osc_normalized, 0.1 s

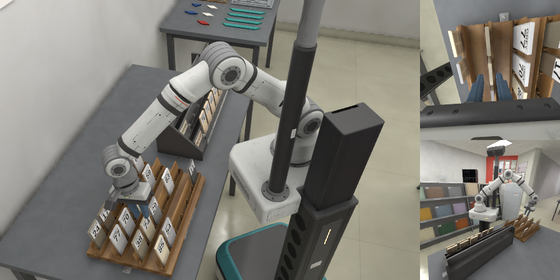R 0 568 149, -12 -16 -98, 59 79 -20, 22. Base. Camera -706 648 1113, 66 -28 -69, -38 -92 1

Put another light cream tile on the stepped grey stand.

[-0.005, -0.009, -0.060, 0.000, 0.000, 0.000, 0.60, 0.000, 0.000, 0.000]
